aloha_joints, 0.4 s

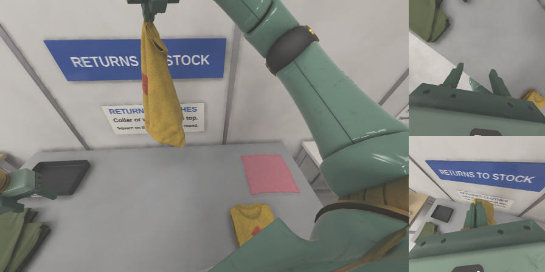R joints 104 28 -61 86 91 -114 86, 594 -168 784, 82 0 -58, 0 -100 0, 2. L joints 69 51 -69 108 102 -108 88, 474 252 415, 25 0 -97, 0 -100 0, 60. Torso joints 572. Base. Head -30 42. Camera 88 -42 817, 64 -37 -67, -50 -87 0
[1.212, 0.890, -1.211, 1.889, 1.773, -1.890, 1.540, 0.54, 1.814, 0.489, -1.067, 1.508, 1.592, -1.989, 1.496, 0.02, 0.572, 0.000, 0.000, 0.000, -0.523, 0.732]

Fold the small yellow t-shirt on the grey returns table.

[1.217, 0.892, -1.221, 1.889, 1.769, -1.880, 1.537, 0.54, 1.812, 0.492, -1.068, 1.511, 1.590, -1.985, 1.495, 0.00, 0.576, 0.000, 0.000, 0.000, -0.521, 0.733]
